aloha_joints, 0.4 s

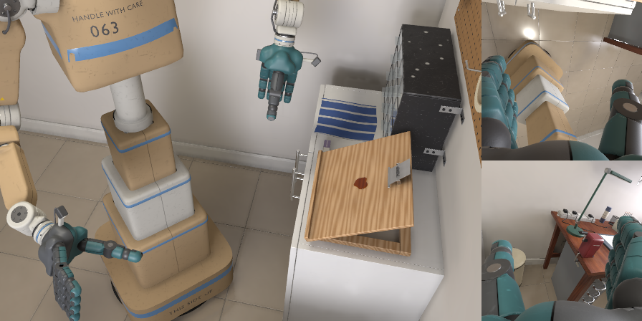R joints -9 20 85 125 -29 -36, 543 -292 972, 91 40 -9, 40 -87 29, 156, tips 0 -96 181, 43 93 184, 14 93 184, -14 93 184, -43 93 184. L joints -31 82 132 -105 52 -10, 284 363 1027, 21 -30 -93, 73 -58 35, 156, tips 0 97 180, 43 -93 183, 14 -93 183, -14 -93 183, -43 -93 183. Torso joints 689. Camera 1192 -310 1920, -60 36 -71, 53 85 -1
[-0.540, 1.423, 2.302, -1.834, 0.915, -0.173, 1.00, 0.000, 0.097, 0.180, 0.043, -0.093, 0.183, 0.014, -0.093, 0.183, -0.014, -0.093, 0.183, -0.043, -0.093, 0.183, -0.164, 0.349, 1.488, 2.190, -0.503, -0.635, 1.00, 0.000, -0.096, 0.181, 0.043, 0.093, 0.184, 0.014, 0.093, 0.184, -0.014, 0.093, 0.184, -0.043, 0.093, 0.184, 0.689]

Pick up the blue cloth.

[-0.728, 1.416, 2.123, -1.382, 0.489, -0.313, 1.00, 0.000, 0.097, 0.180, 0.043, -0.093, 0.183, 0.014, -0.093, 0.183, -0.014, -0.093, 0.183, -0.043, -0.093, 0.183, -0.163, 0.349, 1.487, 2.190, -0.503, -0.635, 1.00, 0.000, -0.096, 0.181, 0.043, 0.093, 0.184, 0.014, 0.093, 0.184, -0.014, 0.093, 0.184, -0.043, 0.093, 0.184, 0.689]
